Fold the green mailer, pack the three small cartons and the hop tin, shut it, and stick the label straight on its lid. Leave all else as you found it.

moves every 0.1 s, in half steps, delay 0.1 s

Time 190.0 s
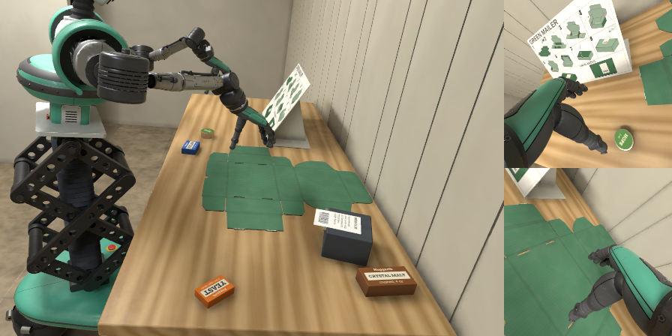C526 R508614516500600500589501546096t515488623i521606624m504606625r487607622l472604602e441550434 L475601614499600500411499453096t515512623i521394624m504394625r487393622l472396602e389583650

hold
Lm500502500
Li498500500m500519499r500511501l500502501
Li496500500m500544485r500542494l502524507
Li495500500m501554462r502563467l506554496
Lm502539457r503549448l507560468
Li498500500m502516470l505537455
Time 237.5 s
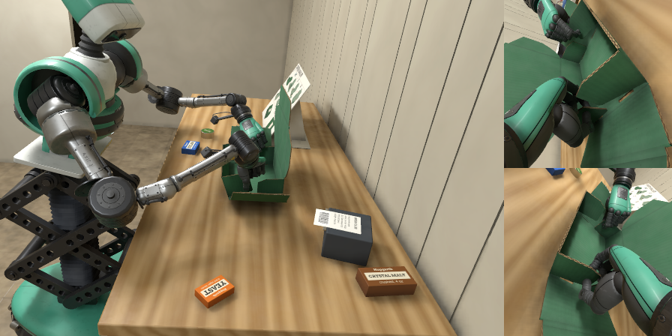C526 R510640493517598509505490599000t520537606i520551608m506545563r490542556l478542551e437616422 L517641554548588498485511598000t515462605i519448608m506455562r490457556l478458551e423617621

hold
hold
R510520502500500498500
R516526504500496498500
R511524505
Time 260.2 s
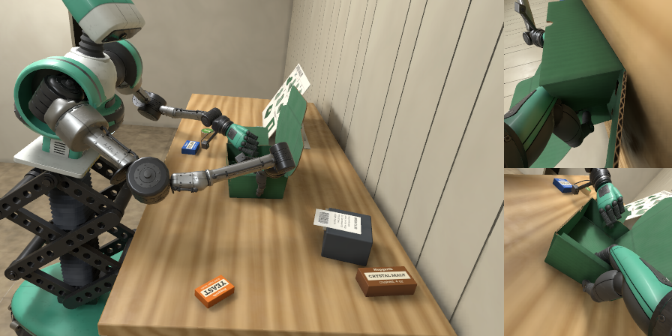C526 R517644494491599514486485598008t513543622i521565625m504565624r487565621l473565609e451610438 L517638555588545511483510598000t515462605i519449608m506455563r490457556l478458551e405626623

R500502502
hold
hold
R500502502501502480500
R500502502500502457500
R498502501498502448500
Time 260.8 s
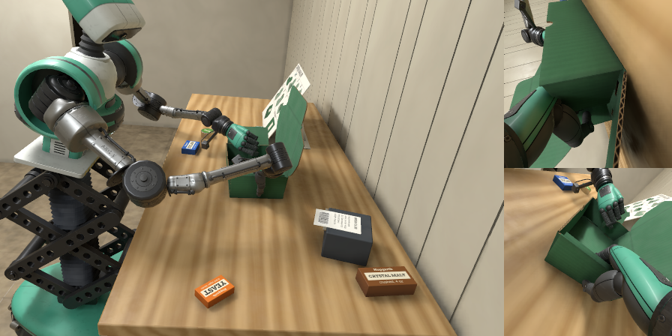C526 R517644494506599514484487598008t513543621i521565625m504565625r487565621l473565609e447613433 L517638555588545511483510598000t515462605i519448608m506455563r490457556l478458551e405626623

R500502502498504448500t502517493m500490496r501496499l500498499e449524446
R502504500501504447500
R500504500501502447500
R502504499499502446500
R502504499498504450500
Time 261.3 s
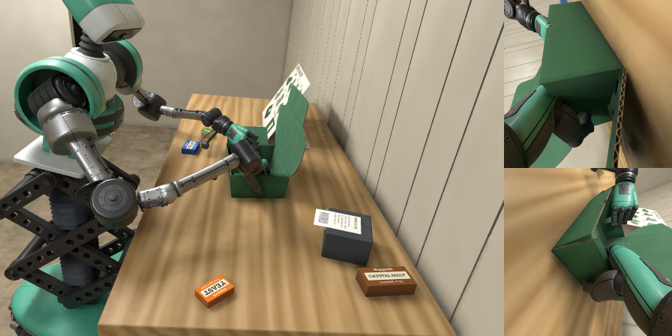C526 R518644495551585512483496598007t513542622i521564624m503564624r488564621l473564609e433619422 L517638555588545511483510598000t515462605i519448609m506455563r490457556l478458551e405626623

R503508497499502463500
R505514497500500475500t500519492i500488496
R505524495 L506514500501500494500
R505532495t497520491
R505534495t503525488i499489497m501495499r500499500
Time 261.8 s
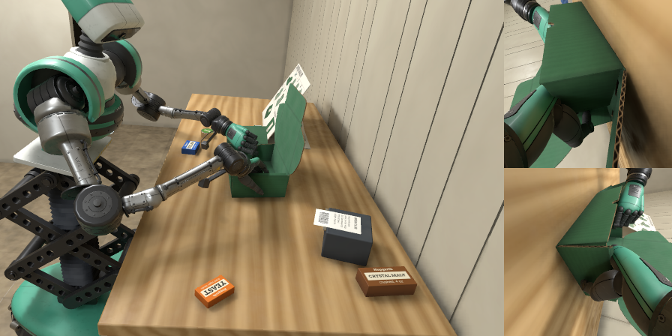C526 R519643495563577510485500599006t516542623i522562624m504562624r488563620l473564608e429620419 L517638555589544511483511598000t515462605i519448609m506455563r490457556l478458551e405626623

R505534495 L506514501
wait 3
R505534497t501518492i499493498m500496498
R505536497t501513495i499495499m500497499r500499500l500501501
R503538495t500510496i499497499m500498499r500500501
Rt500507497i499498499m500499499
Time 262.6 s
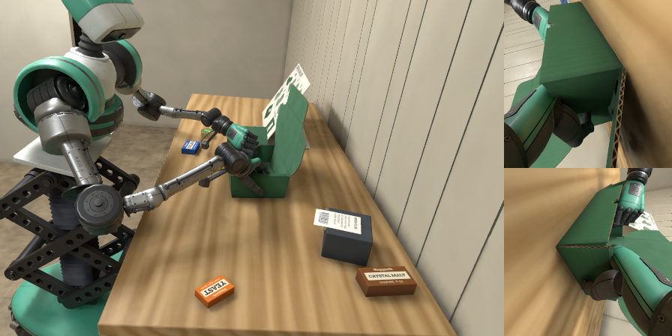C526 R519643495562578509485500599006t517542623i521563624m504563624r488563621l473564609e429620419 L517638555589545511483510598000t515462605i519448609m506455563r490457556l478458551e405626623

R503540495t500506498i500499500m500499500l500499500 Lt501484489
Rt499504498i500499500m500499500r500499500
Rt499504499i500499500m500499500
Rt499503499i500499500
hold
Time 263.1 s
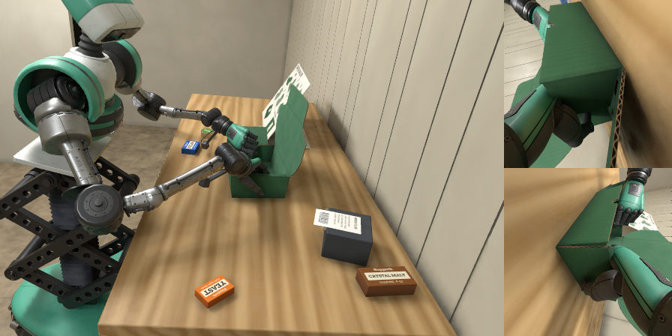C526 R519643495562578510485499599008t516541623i521564625m504564625r488563622l473564609e429620419 L517638555589545511483510598000t515462605i519448609m506455563r490457556l478458551e405626623

R503538495t499503499i499500500m499500500 L504512499501498494500
L501514502500496498500
Rt499502499 L499518506499494504500
R503536495m500499500 L496520507499492506500
L499520506500492506500
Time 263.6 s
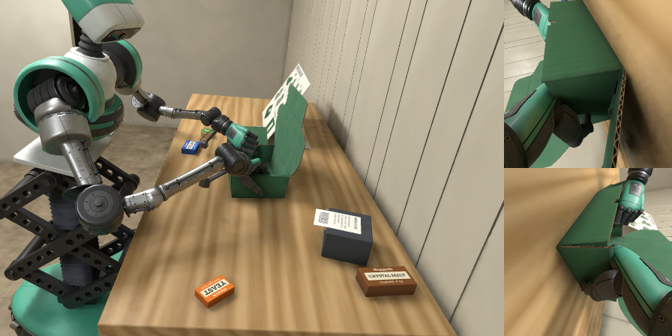C526 R519643495562578510485500599009t516540623i520565625m503564625r488563622l473564609e429620419 L516639557586549514478511597000t514461605i519448609m506455563r490457556l478458551e404627622

Ri501500500 L501518504
hold
hold
R503528495 L502518500
R503520495t500510497i500496499m501497499r500498499l500499500 L502520499
R503512495t502519492i499490497m501495498r500497499
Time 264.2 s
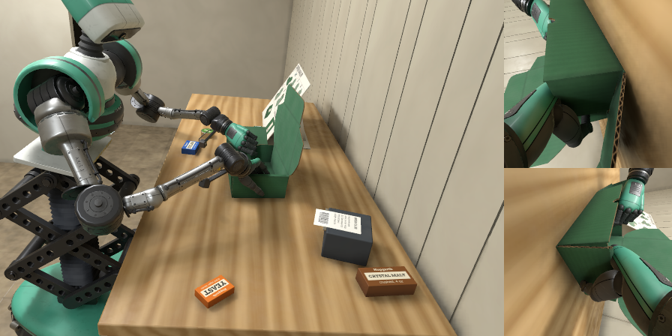C526 R519643495563577510485500599009t516540623i521565625m504564625r488563622l473564609e429620419 L516640557585551515477511597000t513461605i519448609m506455562r490457556l478458551e404628622

R503506495t503526487i499487495m500493497r500496499l500498500 L502522500
R503506497m500493497
Rr500496499 Lt507485491
Rt501524488i500489497
Rr500496498
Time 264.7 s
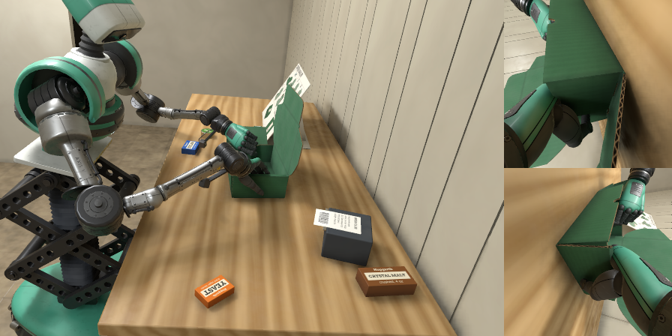C526 R519643495564577509485501599004t517543623i521562624m504562624r488562622l473562609e429620419 L516640557585551515476511597000t513461605i519448609m506455562r490457556l478458551e404628622

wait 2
R501516496t500522489i499490496r500497499
R501524496t500521490i499491497m500495498
R503532497t500520490i499492497
R503540497t501519491r500498499
hold
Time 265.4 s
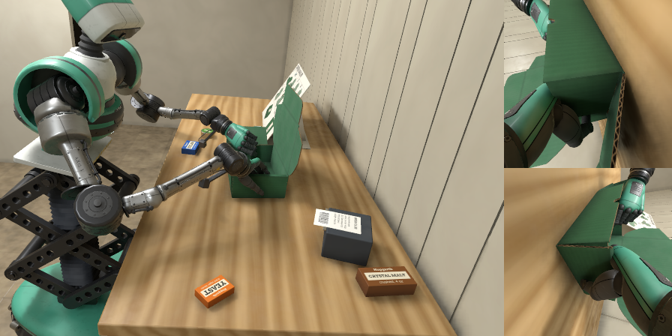C526 R519643495564576509485500599004t516543623i521562624m504562624r487562621l473562609e429620419 L515640557585551515476511597000t514462605i519448609m506455562r490457556l478458551e404627622

Rt501518492i500493498m500496499
R503538497502496492500
hold
hold
R503538497
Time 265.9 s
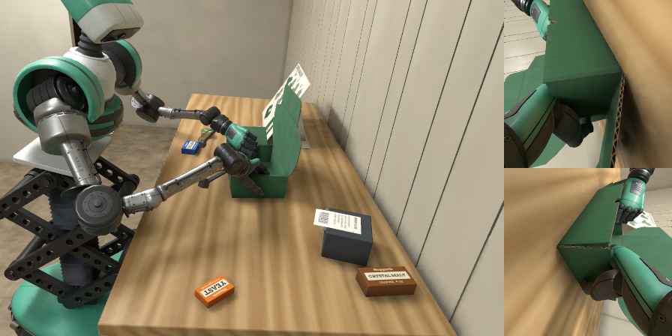C526 R519643495564577509486500599005t516542623i521562624m504562625r487562621l473562609e429621419 L515640557584552515476511597000t514462605i519448609m506455562r490457556l478458551e404627622

Rt501513495i500496499m500497499r501499500
Rt501510496i500497499m500498499
Rt501507497i500499499m500499499
Rt500506498i500499500r500499500
Rt500505499i499500500m500499500
R503538495t500504499m501500500
Rt500504499
Rt500504499i500501500
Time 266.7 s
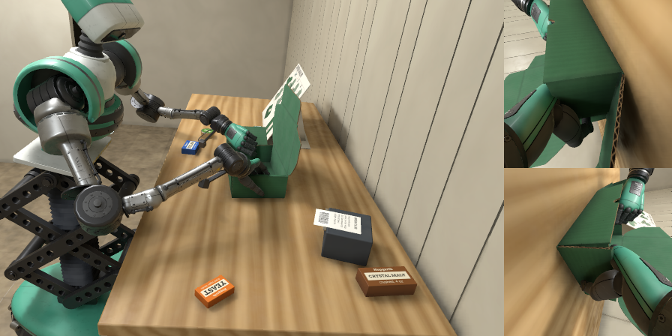C526 R519644495563577510486500599007t515541623i520563624m504563625r488562621l473562609e429621419 L515640557584552515476511597000t514462605i519448609m506455562r490457556l478458551e404627622

Rt500503499m499500500
hold
hold
hold
Lt504485491i503515488
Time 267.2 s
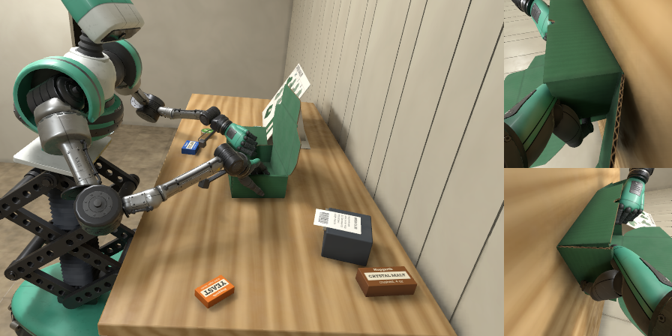C526 R519644495563577509486500599008t515541623i520564624m504563625r488562621l473562609e429621419 L515640557584552515476511597000t514462605i519448609m506455562r490457556l478458551e404627622

R503536495t501507498i500498500m500499500 L504518501t502492496i501508494
R503534495t501508497 L504514501t501500500i500501500
R503530495i500498499 L504512501t500501500i499499500
R503528495t501508497i500498499m500498499 L504508499t500502500i498498501
R503526495 L506494500499500506500t500502500i500497500
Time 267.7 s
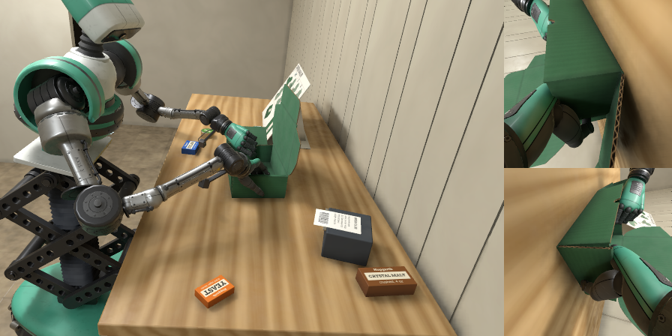C526 R519644495563577509486500599006t515541623i520562624m504563625r488562622l473562609e429621419 L515640557584552515476510597000t514463605i520447609m506455562r490457556l478458551e404627622

L506470500493502527500t500503500i500497500
L506448500490502541500t501508501i498490499m500500503r500502504l500501503
L506442500488504549500t502510501i498488499m500501506r500501503
L501444504484504548500t502507501i498491499m500500506r500502507l501502506
L490444514478502546500t502502500m500500506r500501504l500501503
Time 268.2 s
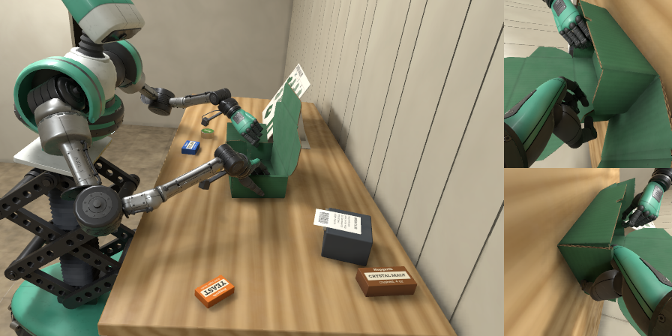C526 R519643495564576510485499599006t516542623i520563624m504563625r488562622l473562609e429621419 L515630557565576508475510596011t516472606i518436608m506456567r490458559l478459554e415620624

L479448528473500543500m500500505r500500504l500500503
L469450542466496537500m500501504r500500502l500500502
L466454545465494533500m500501503r500500502
L470462540469494527500
L481476528479496519500m500500501r500501501l501500501
